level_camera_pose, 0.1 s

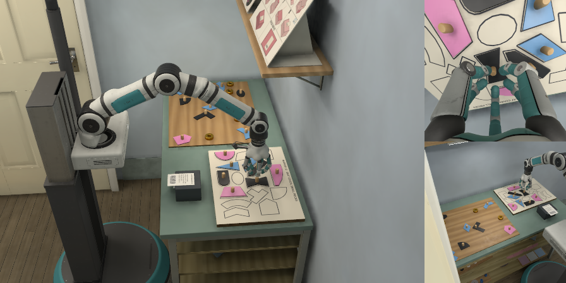R 183 1269 1476, 0 100 0, 92 -1 40, 33, tips 0 -25 146, 24 -8 146, 15 20 146, -14 20 146, -23 -8 147. Base. Camera 1353, 0 60 80, 100 1 0
R546817619500600500592499540033t500500500i500500500m500500500r500500500l500500500 B500500500

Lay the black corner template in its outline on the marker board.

R542816627501600500591499542034
